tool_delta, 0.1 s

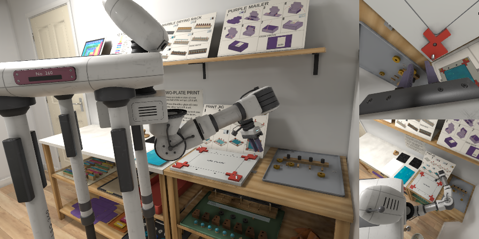R 380 452 1103, 34 93 -15, -36 28 89, 30. Base. Camera 1326, -2 23 97, 100 7 0

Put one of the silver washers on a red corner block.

R476456521497503482500 B500500500
